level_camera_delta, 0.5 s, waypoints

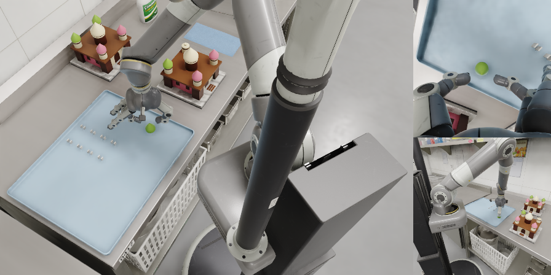R -189 981 733, 0 100 0, -100 0 -1, 46, tips 0 -36 158, 30 124 157, 0 33 160, -30 124 157. Base. Camera 1031, 1 83 56, 100 -1 0

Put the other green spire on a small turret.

R501543500500499500501t500500499i500500501m500500500r500500500 B500500500
